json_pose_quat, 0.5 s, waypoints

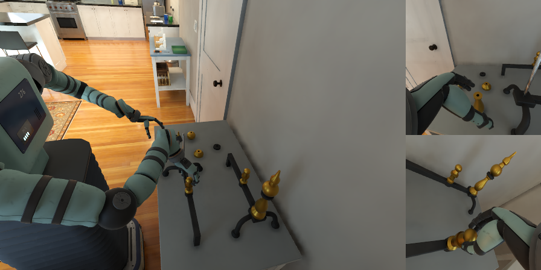R 522 -100 932, 0 0 -100, 67 -74 0, 30, tips 10 18 104, 18 60 105, 3 60 106. L 425 205 950, 32 -56 -77, -87 -50 0, 73, tips 13 3 105, 18 -82 106, 3 -82 106. Base. Camera 401 -538 1552, 27 72 -64, 95 -30 6
{"right": {"position": [0.522, -0.100, 0.932], "rotation": [0.001, 0.933, 0.360, -0.002], "gripper": 0.030, "thumb": [0.010, 0.018, 0.104], "index": [0.018, 0.060, 0.105], "middle": [0.003, 0.060, 0.106]}, "left": {"position": [0.425, 0.205, 0.950], "rotation": [0.172, 0.813, -0.471, 0.296], "gripper": 0.073, "thumb": [0.013, 0.003, 0.105], "index": [0.018, -0.082, 0.106], "middle": [0.003, -0.082, 0.106]}, "base": [0.000, 0.000, 0.000]}

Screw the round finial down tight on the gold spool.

{"right": {"position": [0.520, -0.101, 0.932], "rotation": [0.000, 0.674, 0.739, -0.005], "gripper": 0.037, "thumb": [0.012, 0.014, 0.104], "index": [0.018, 0.064, 0.105], "middle": [0.004, 0.065, 0.106]}, "left": {"position": [0.425, 0.204, 0.951], "rotation": [0.171, 0.813, -0.471, 0.296], "gripper": 0.072, "thumb": [0.013, 0.004, 0.105]}}
